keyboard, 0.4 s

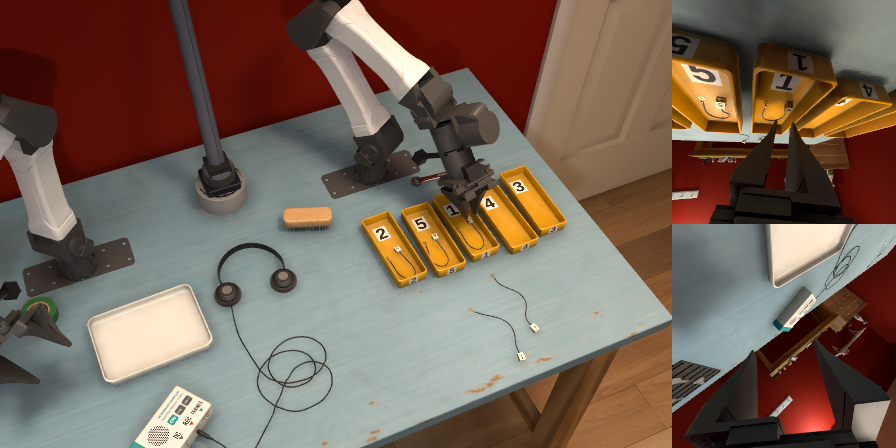R -443 1074 607, 75 57 -35, 66 -53 53, 75. L 253 1148 970, 39 79 -46, 86 -14 49, 18. Camera 1189, 0 77 63, 100 0 0

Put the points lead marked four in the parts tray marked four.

L> d4 f21 w3 k1 l1
